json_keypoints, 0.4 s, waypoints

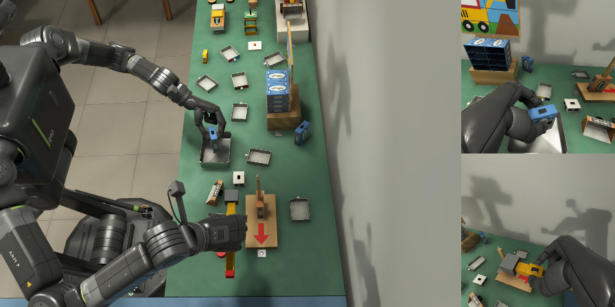R 557 -273 265, 0 59 -81, 100 1 0, 8, tips 16 30 124, 15 62 125, 6 45 63, -10 43 56, -22 42 51. L 474 107 92, 17 -63 -76, -97 -26 0, 16, tips 15 -31 124, 24 -62 125, 6 -62 126, -10 -43 56, -22 -42 51. Base. Camera 650 -723 1143, -9 58 -81, 100 3 -9
{"right": {"points": [557.0, -343.5, 361.8, 542.8, -272.9, 264.8, 570.9, -272.7, 264.9], "thumb": [15.6, 30.1, 124.3], "index": [15.3, 61.6, 125.4], "middle": [6.5, 44.7, 62.5], "ring": [-9.9, 43.1, 55.7], "little": [-21.9, 42.1, 50.6]}, "left": {"points": [453.8, 183.3, 182.6, 457.0, 102.7, 92.0, 491.4, 112.0, 92.0], "thumb": [14.8, -31.2, 124.2], "index": [23.7, -62.2, 125.3], "middle": [5.7, -61.6, 125.8], "ring": [-10.1, -43.1, 55.7], "little": [-21.8, -41.6, 51.0]}, "base": [0.0, 0.0, 0.000]}

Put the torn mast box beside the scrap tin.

{"right": {"points": [556.8, -343.6, 361.9, 547.0, -273.3, 264.6, 567.0, -273.3, 264.7], "thumb": [16.5, 44.1, 120.3], "index": [17.7, 46.9, 120.7], "middle": [6.4, 44.9, 63.4], "ring": [-10.0, 43.3, 55.6], "little": [-21.5, 42.1, 50.5]}, "left": {"points": [451.8, 185.4, 149.2, 462.4, 106.9, 58.5, 482.4, 112.3, 58.5], "thumb": [14.6, -40.1, 121.6], "index": [22.7, -58.3, 124.4], "middle": [6.2, -56.4, 124.4], "ring": [-10.2, -43.4, 55.5], "little": [-21.4, -41.5, 51.0]}, "base": [-0.3, 0.2, 0.000]}
